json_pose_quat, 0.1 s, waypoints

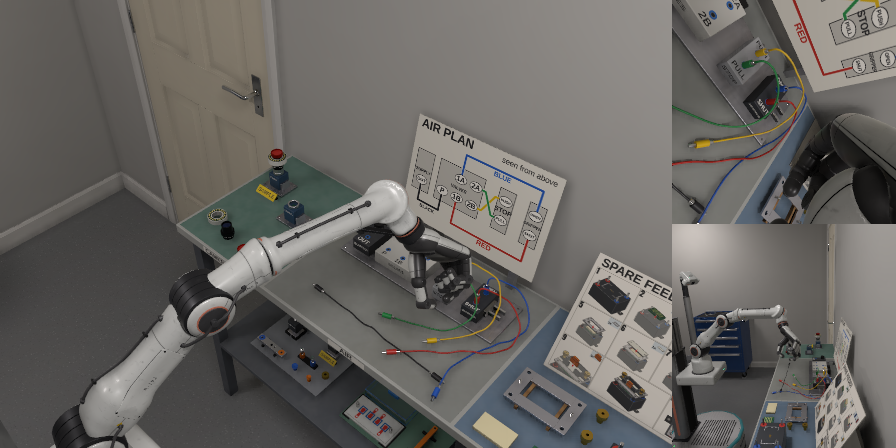R 748 -329 191, -33 -50 -80, 94 -16 -29, 13, tips 24 42 155, 25 91 156, 9 62 105, -14 57 94, -30 55 85. Base. Camera -126 -820 1307, 55 50 -66, 67 -75 -1
{"arm": {"position": [0.748, -0.329, 0.191], "rotation": [0.076, 0.696, 0.643, -0.309], "gripper": 0.013, "thumb": [0.024, 0.042, 0.155], "index": [0.025, 0.091, 0.156], "middle": [0.009, 0.062, 0.105], "ring": [-0.014, 0.057, 0.094], "little": [-0.030, 0.055, 0.085]}, "base": [0.000, 0.000, 0.000]}

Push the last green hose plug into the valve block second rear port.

{"arm": {"position": [0.732, -0.301, 0.159], "rotation": [-0.026, 0.696, 0.671, -0.253], "gripper": 0.014, "index": [0.024, 0.092, 0.156], "middle": [0.009, 0.062, 0.104]}}
